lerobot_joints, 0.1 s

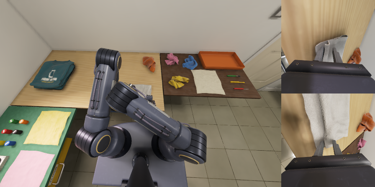R joints -67 84 -35 127 21 -35 130, 412 -47 794, 67 -3 -74, 74 -3 68, 30. L joints -18 67 -28 135 -2 -60 -83, 420 188 794, 68 -3 -74, 73 -3 68, 30. Torso joints 547. Base. Head 3 60. Camera 39 4 1544, 49 2 -87, 5 -100 0
{"right_j1.pos": -67.0, "right_j2.pos": 83.7, "right_j3.pos": -35.3, "right_j4.pos": 127.0, "right_j5.pos": 20.9, "right_j6.pos": -34.8, "right_j7.pos": 130.2, "right_grip.pos": 27, "left_j1.pos": -18.1, "left_j2.pos": 67.0, "left_j3.pos": -27.9, "left_j4.pos": 134.9, "left_j5.pos": -1.9, "left_j6.pos": -59.7, "left_j7.pos": -82.6, "left_grip.pos": 27, "t1.pos": 547.1, "forward.pos": 0.0, "left.pos": 0.0, "turn_left.pos": 0.0, "pan.pos": 2.9, "tilt.pos": 60.3}

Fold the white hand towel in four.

{"right_j1.pos": -66.5, "right_j2.pos": 82.0, "right_j3.pos": -34.8, "right_j4.pos": 127.6, "right_j5.pos": 19.7, "right_j6.pos": -33.4, "right_j7.pos": 129.9, "right_grip.pos": 27, "left_j1.pos": -18.6, "left_j2.pos": 65.7, "left_j3.pos": -27.9, "left_j4.pos": 135.5, "left_j5.pos": -2.1, "left_j6.pos": -56.8, "left_j7.pos": -82.4, "left_grip.pos": 27, "t1.pos": 547.1, "forward.pos": 0.0, "left.pos": -0.1, "turn_left.pos": 0.0, "pan.pos": 3.1, "tilt.pos": 60.3}
